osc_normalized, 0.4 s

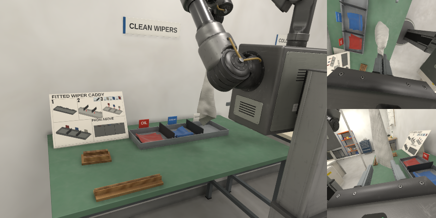R 447 -132 271, -5 100 -3, 100 5 0, 50. L 437 70 500, 0 0 -100, -100 -5 0, 2. Base. Camera -481 738 583, 86 -42 -28, -42 -91 6

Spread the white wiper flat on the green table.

[0.000, -0.002, 0.000, 0.000, 0.000, 0.000, 0.09, 0.004, -0.018, 0.009, -0.009, -0.005, -0.014, 1.00, 0.000, 0.000, 0.000]
